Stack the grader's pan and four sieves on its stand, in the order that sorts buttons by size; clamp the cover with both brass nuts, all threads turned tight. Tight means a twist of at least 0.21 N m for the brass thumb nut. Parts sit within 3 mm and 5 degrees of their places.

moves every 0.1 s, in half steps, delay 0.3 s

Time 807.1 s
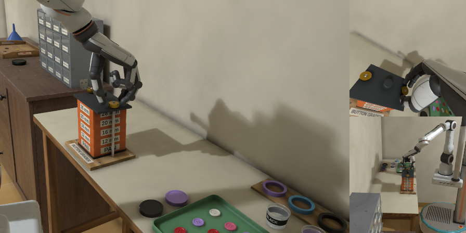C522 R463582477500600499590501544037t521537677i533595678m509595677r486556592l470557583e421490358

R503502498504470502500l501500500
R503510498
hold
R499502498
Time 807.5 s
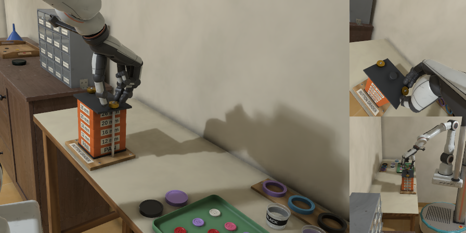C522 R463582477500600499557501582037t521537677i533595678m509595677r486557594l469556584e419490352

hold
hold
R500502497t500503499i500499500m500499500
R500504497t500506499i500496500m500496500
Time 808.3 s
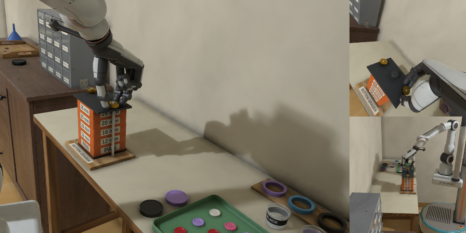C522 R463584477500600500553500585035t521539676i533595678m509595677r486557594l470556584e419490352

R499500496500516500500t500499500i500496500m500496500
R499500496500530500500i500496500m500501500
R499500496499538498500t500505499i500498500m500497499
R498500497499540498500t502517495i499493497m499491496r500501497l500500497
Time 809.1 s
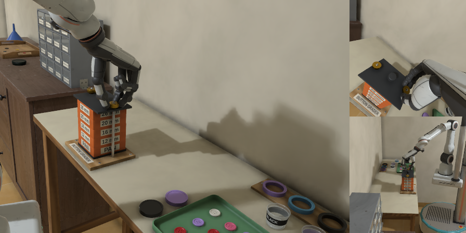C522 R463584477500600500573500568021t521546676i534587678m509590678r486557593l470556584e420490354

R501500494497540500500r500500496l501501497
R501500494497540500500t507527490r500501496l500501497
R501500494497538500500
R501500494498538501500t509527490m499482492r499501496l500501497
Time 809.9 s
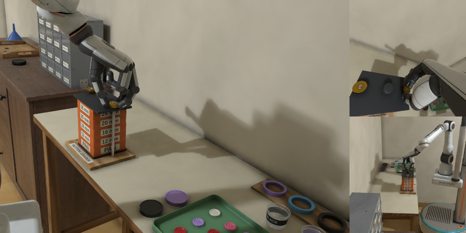C522 R462584477500600501599499517019t517548675i534586677m509590678r486558583l470558575e422490367

R499500496497524500500
hold
Rt513528490m500485494r499502499
hold
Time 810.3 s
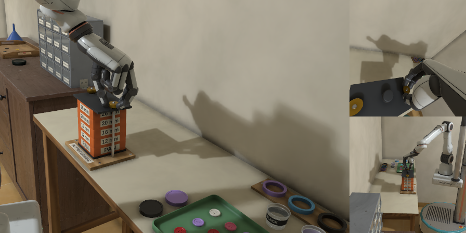C522 R463584477500600501599500489018t515548675i534586677m509589678r486559580l469559573e422492376

hold
R502498499t509521493i497488496m499489495
R503496498t503507498i499496499m500496499
Rt500499500i500501500m500501500r500499500
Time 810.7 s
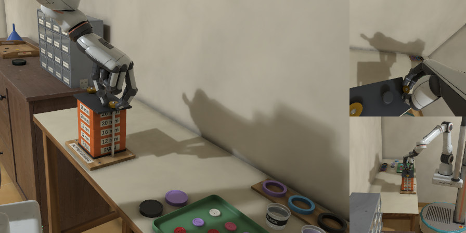C522 R463584477501600500599499485018t518548675i535587678m509588677r485561579l469559572e422492378

Rt500499500
Rt500499500i500502500m500502500
Rt500499500i500502500m500502500
Rt501495500i500506500m500506500r500500502l500499502
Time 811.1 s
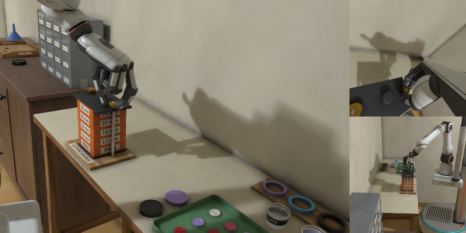C522 R463584477501600500599500485021t517546676i535587678m508588678r485561579l469559572e422492378

Rt503493500i499506500r500499502
Rt504494501r500498508l501498507
R500498497t503498501r500498506l501499505
R500490497
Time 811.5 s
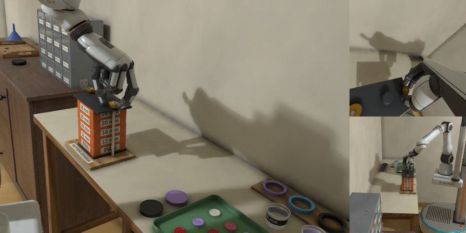C522 R463584477501600500599499485030t518542676i535592678m509593678r486560581l469558573e422492378

R502484499500492500500r500500503l501498504
R502488499501456502500r500500503l501498504
R500496497501420502500r500500503l501498504
R499496496501406502500r500500503l501500503
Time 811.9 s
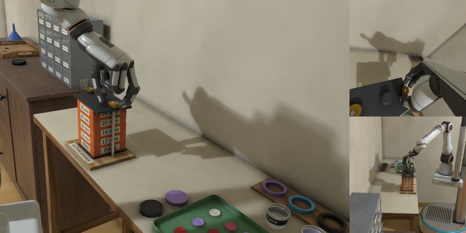C522 R463582477501600500599499486036t521538677i534595678m509595678r486558587l469557579e422492377

R499496496503406500500r500500503
R500496497503422500500r500500503l500501501
R500496497503440500500
R500498497504450502500
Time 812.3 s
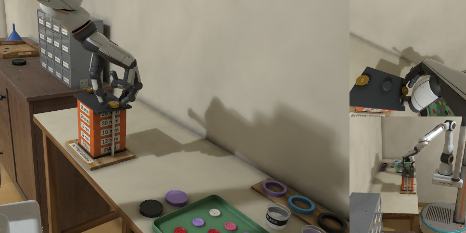C522 R463582477500600499591501542036t521538677i534595678m509595678r486557592l470555584e421490363

R500498497504452502500
R503500498503466500500
R503508498503486500500
R502510499
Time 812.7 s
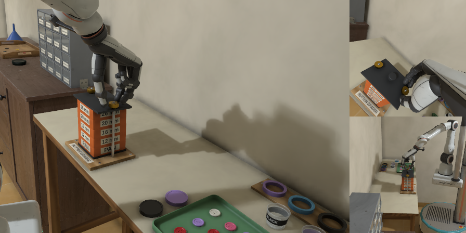C522 R463582477500600499565501576036t521538677i534595678m509595678r486557594l470555584e420490353

hold
hold
R500500497t500501500
R500502497t500506500i500495500m500495500
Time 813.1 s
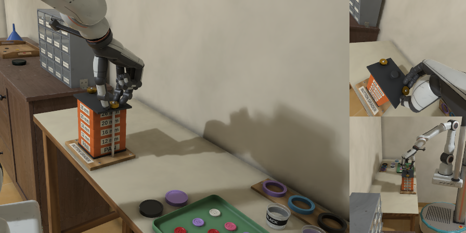C522 R463583477500600500553500585036t521538677i534595678m509595678r486557594l470555584e419490352

R500504497
Rt500505500i500495500m500495500
Rt500500499i500495500m500495500
Rt500499500i500495500m500495500
R499500496500502500500i500495500m500495500
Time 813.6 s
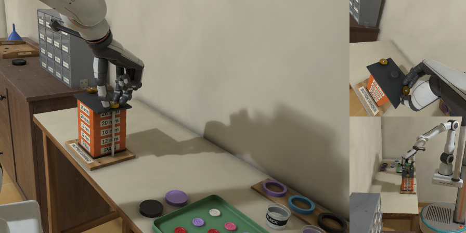C522 R463584477500600500553500585028t521542677i534592678m508592678r486557594l470555584e419490352

R498500494500516500500i500495500m500501500
R498502494500532500500t501505499i499497499m500497499
R499502496500538500500t502518495i498492497m500490496r500500496l501500497
R499502496499538498500t503528491i497487495m499484494l501501496
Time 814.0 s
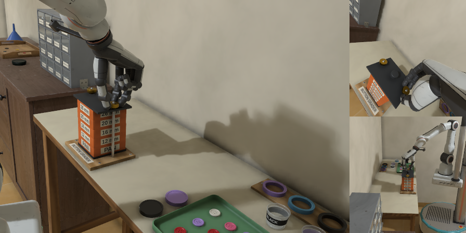C522 R463584477500600500553500585024t521541677i534586678m509588678r486557594l470555584e419490352

R499500496499538498500t503530489i497485494m499482492r500500496
R499500496498538501500t504528490r500500496l501501496
R502500496498538501500i497486495r500500496
R501500494497540500500r500501496l501501497
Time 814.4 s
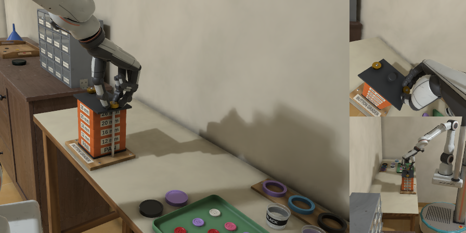C522 R463584477500600501573499568019t521546676i534585678m509589678r486557591l470556582e420490354

R501500494497540500500t507527490r500501496l500501497
R501500494498538501500
R501500494498540501500t509527490m499481492r500501496l500501497
R501500494497538500500
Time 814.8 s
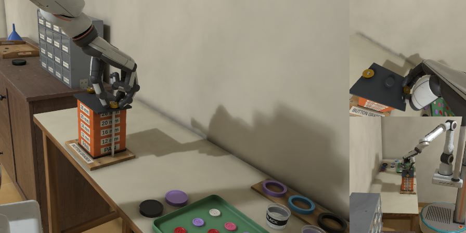C522 R462584477500600501590499545018t518547675i535583677m508589678r486558586l470557578e421490360

R500500493497524500500t510527490r499501497l500501497
hold
R501500492498504501500m500481492r499502498
hold
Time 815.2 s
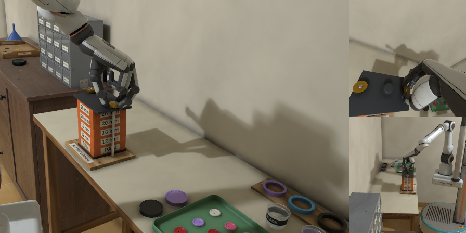C522 R463584478500600501598500522018t517547675i535583677m508589678r486559582l470558575e422490367

Rt507520493i497489496m500486494
R502498493t502507498i499496499m500495498r500499500
Rt500499500i500501500m499500500
R502498493m499501500
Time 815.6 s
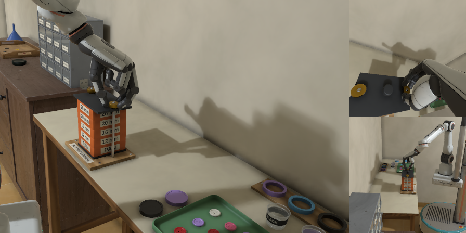C522 R463584478501600500599499515018t519547675i535584677m508589678r485560580l469559572e422491368

Rt500499500i500502500m500502500
R502498496t500499500i499501500m500503500
Rt500495500i499506500m500506500r500499502l500499502
Rt501493501i499509500m500504500r501497504
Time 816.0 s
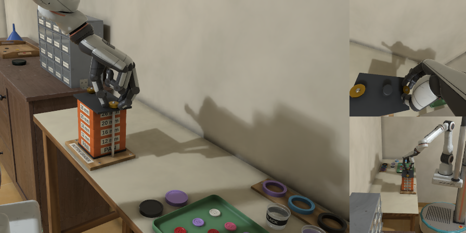C522 R463584477500600500599500515022t519545676i536586678m508590678r486559580l469559572e422491369

Rt502494501i499508500m501502500r500499508l501498507
Rt502497501i499503500r500499506l501499504
R500496500t501500500r500500504l502497505
R500490500r500500503l501498504
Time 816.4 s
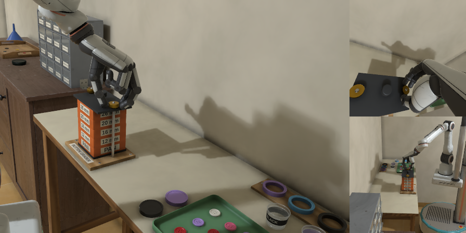C522 R463584477500600500599500514034t519539676i534594678m508595678r486557583l469558574e422491369

R500484497500492500500r500500503l501498504
R500488497501464502500r500500503
R500494497501438502500r500500503l500500502
R500498497501426502500
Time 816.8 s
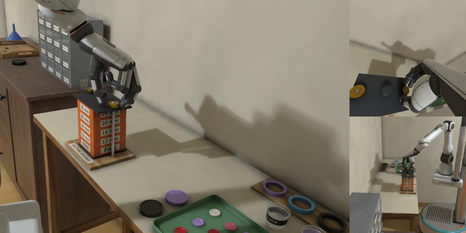C522 R463583477500600500599500515036t521538676i534595678m509595678r486557590l470555581e422491369

R500498497503426500500r500500502l500501502
R500496497503438500500
R500496497503446500500
R500498497503454500500
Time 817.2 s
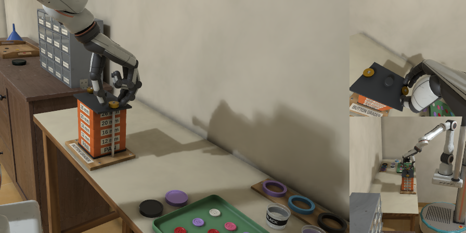C522 R463582477500600499582501558036t521538676i534595678m509595678r486557593l470555584e421490358

R502504496504474502500
R502510496
R502508499
hold
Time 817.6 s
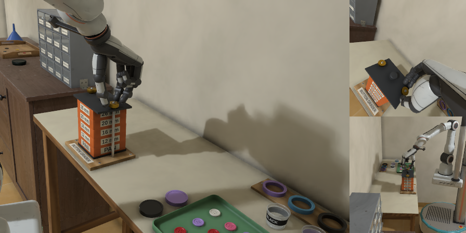C522 R463582477501600499554500584036t521538676i534595678m509595678r486557594l470555585e419490352

R500498497500500500500
hold
hold
R499502498t500502500i500497500m500496499
R499504498t500504500i500495500m500494499
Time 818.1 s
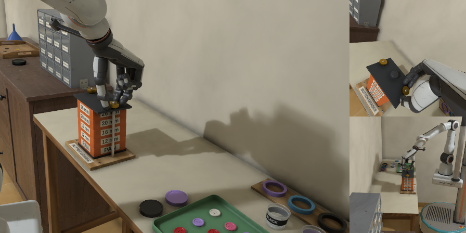C522 R463583477500600500553500585036t521538676i534595678m509595678r486557594l470555585e419490352

R500504497i500495500
Rt500504500i500495500m500495500
Rt500504500i500495500m500496500
R499500496500502500500i500495500m500501500
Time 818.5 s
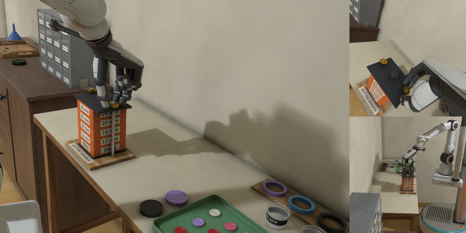C522 R463584477500600500553500585031t521540676i534593678m509592678r486557594l470555585e419490352

R499500496500516500500t500499500i500495500m500501500
R499500496500530500500t501505499i500497499m500496499
R499502496500538500500t502517495i498492497m500490497r500501497l500501497
R499502496499538498500t503528491i497487495m499485494r500500496l501501496
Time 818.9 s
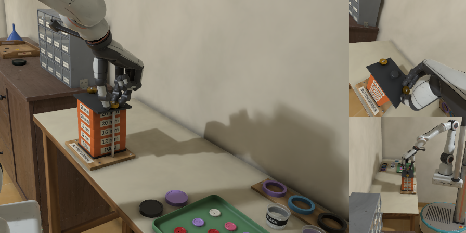C522 R463584477500600500553500585024t521543677i534587678m509589678r486557594l470555585e419490352

R499500496499538498500t503530489i497485494m499483493r500500496
R500500497499538498500t504528490r500500496l501501496
R500500497497538500500t506528490i497485495r500500496
R502500496498540501500t508528490r500500496l500501497
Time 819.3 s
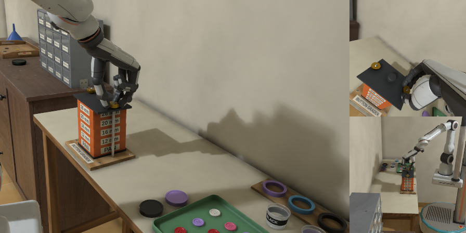C522 R462584477500600501576499566019t520547676i534586678m509589678r486557591l470556581e420490354

R502500496498540501500r500501496l500501497
R501500494497540500500
R501500494497538500500t511528490i497487495m499482492r499501496l500501497
R501500494498538501500
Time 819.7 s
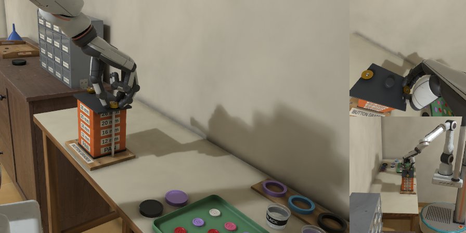C522 R462584477500600501589499545018t516547675i534584677m509590678r486557586l470557578e421490359

R499500496498524501500t513528490r499501497l500501497
hold
Rt514528490i496486495r500502498
hold
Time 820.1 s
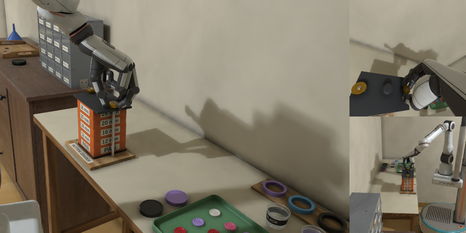C522 R463584477500600501599500516018t515548675i535584677m508589678r486558582l469559574e422490367

Rt511521493i497489496m500487495
R502498496t503507498i499496499m500495498r500499500
R505498496t499500500i500501500m500501500r500499501
Rt500499500
R502498496500502500500t500499500i500502500m500502500
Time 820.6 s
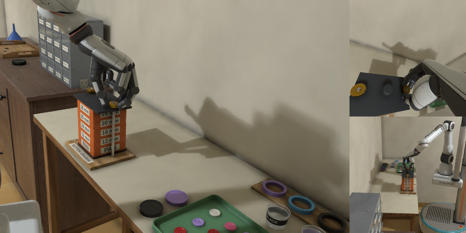C522 R463584477500600501599500515018t516547675i535585678m508589678r486560580l469559572e422490368

R500498497500502500500t501499500i500502500m500503500
Rt502495500i499507500m500506500r500499502l500499502
Rt504493500i499508500m500504500r500499506
Rt505494501i499507500r500499505l501497507
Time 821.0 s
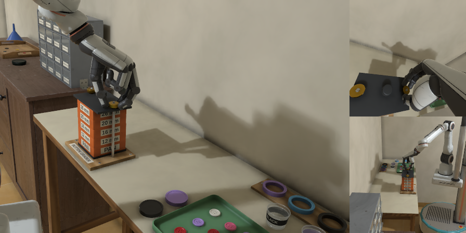C522 R463584477500600500599500515023t515544676i536587678m508590678r486559580l469559572e422490368

Rt503498501i499502500r500499509l501498504
R502496499t502500501l500499503
R502488499r500500506l500500502
R500484497500492500500t501500500
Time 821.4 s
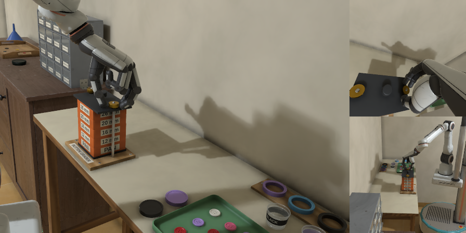C522 R463584477500600500599500514036t519538676i535595678m508595678r486557585l469557576e422491369

R500488497500464500500l501500502
R500496497501438502500l501500502
R500498497501426502500l500500502
R500498497503426500500r500500501l500500503
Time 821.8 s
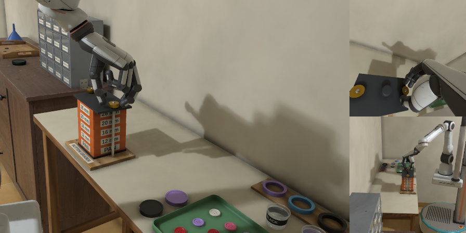C522 R463582477500600500599500517036t521538677i534595678m508595678r486557593l469556580e422490367

R500496497503438500500
R500496497503448500500
R500498497503456500500l501499501
R502504499503472500500
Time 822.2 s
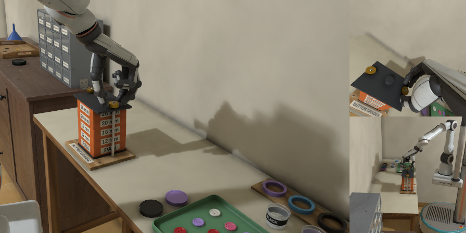C522 R463582477500600499577501563036t521538677i534595678m508595678r486557593l469556583e420490356

R502510499
R500508497
hold
R500498497501500502500
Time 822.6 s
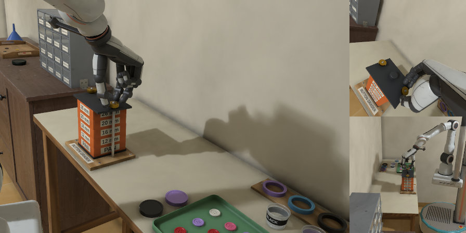C522 R463582477501600499553500585036t521538677i534595678m508595678r486557594l470555585e419490352

hold
hold
R500502497t500503500i500498500m500497500
R500504497t500505500i500496500m500495500
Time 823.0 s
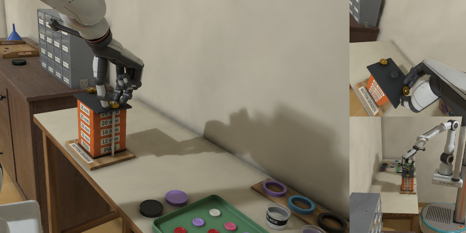C522 R463583477500600500553500585036t521538677i534595678m508595678r486557594l470555585e419490352

Rt500505500i500496500m500495500
Rt500505500i500496500m500495500
Rt500505500i500496500m500495500
R500500497500502500500t500505500i500496500m501495500
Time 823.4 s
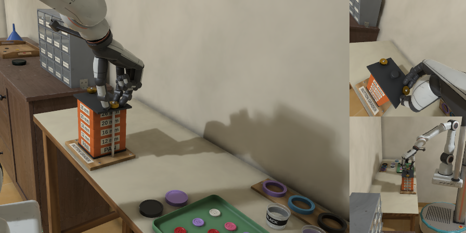C522 R463584477500600500553500585031t521540677i534593678m508593678r486557594l470555585e419490352

R499502496500516500500t500500499i500496500m500500499
R498502497500532500500i500496500m500500499
R498502497500538500500t501508498i499498499m500495498r500500499
R498500497499538498500t502521495i498493497m500488496r500500496l500501497
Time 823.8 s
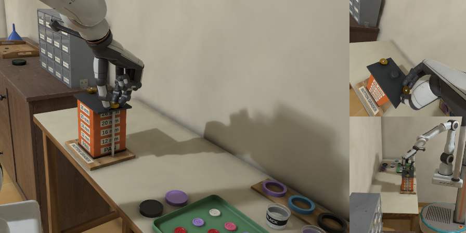C522 R463584477500600500553500585023t521544677i534588678m509588679r486557594l470555585e419490352

R499500496499538498500t503531490i497488495m499483493l501500496
R500500497499538498500t504532489i498485495m498480492r500500496l501501496
R502500496500538500500r500500496l501501496
R502500496498540501500i497487496m499479492r500500496
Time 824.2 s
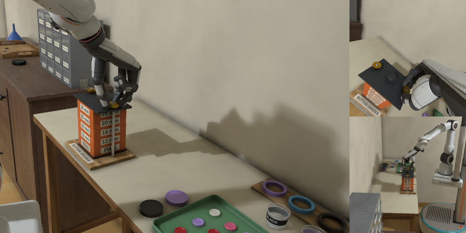C522 R463584477499600501571500571022t521545676i534586678m509590678r486557594l470555584e420490354

R502500496497540500500t508530489r500500496l500501497
R502500496497538500500r499501496l500501497
R501500494498538501500
R501500494498538501500t512531489i497487495r500501496l500501497
